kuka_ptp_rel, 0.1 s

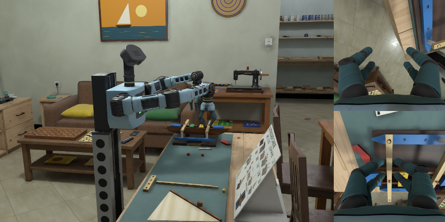R joints 97 -10 -88 51 95 -94 -119, 506 95 133, 1 1 -100, -100 -1 -1, 20, tips 19 -18 131, 19 18 131, -19 19 131, -19 -18 131. L joints 88 85 -72 109 -85 104 -88, 402 413 159, 0 0 -100, -38 -93 0, 70, tips 19 43 132, 19 -44 132, -19 -42 131, -19 43 131. Torso joints 609. Base. Camera 702 -1929 687, -21 95 -23, 98 21 -2

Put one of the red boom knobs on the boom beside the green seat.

R: PTP_REL {A1 0.27, A2 -0.13, A3 0.28, A4 -0.39, A5 0.03, A6 -0.37, A7 -0.22}
R: GRIP(20.1)
L: GRIP(70.0)
